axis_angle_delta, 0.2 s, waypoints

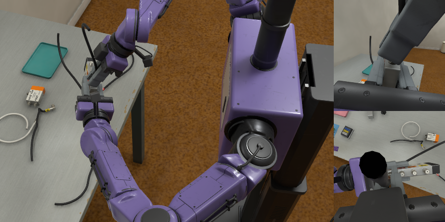R 486 33 1155, 55 19 -81, 35 -94 2, 11. L 504 5 1110, 31 -95 0, -92 -30 -26, 24. Camera 231 833 2049, 4 -63 -78, -99 -11 4

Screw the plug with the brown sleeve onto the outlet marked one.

right position: 0.0 -0.1 0.0; rotation: 0.30 0.84 -0.45 0.3; gripper: 0.0
left position: 0.1 -0.1 0.0; rotation: 0.33 -0.92 0.19 0.1; gripper: 0.0
